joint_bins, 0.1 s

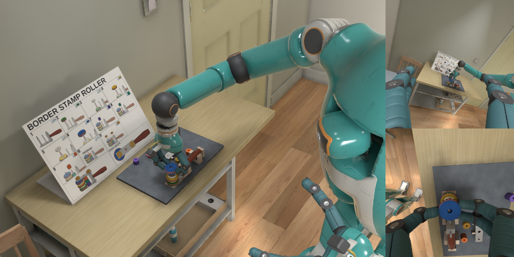R joints 31 55 -17 100 57 -97 85, 431 -372 62, 1 0 -100, 53 -85 0, 32, tips 0 -26 129, 12 23 131, -12 23 131. L joints 16 44 17 132 -72 58 -99, 389 162 392, 38 -92 -7, -83 -37 43, 126, tips 0 75 145, 12 -74 147, -12 -74 147. Torso joints 460. Base. Camera 689 583 993, -26 -74 -62, -93 37 -5

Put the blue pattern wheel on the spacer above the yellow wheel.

127 128 128 128 128 129 128 34 128 128 128 128 128 128 128 128 128 128 128 128 128 128 128 128 255 128 128 128 128 128 128 128 128 128 128 128 128 128
